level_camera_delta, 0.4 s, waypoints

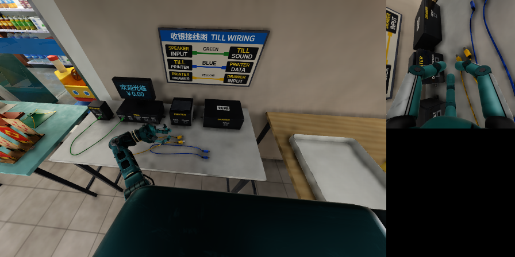R -142 570 443, 74 53 42, -46 85 -26, 22, tips 0 -19 152, 17 10 152, -17 10 152. Base. Head -85 50. Camera 1488, 0 77 64, 100 0 0

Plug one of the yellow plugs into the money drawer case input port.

R525528498500508500501t500500500i500500500m500500500 B500500500 E500500
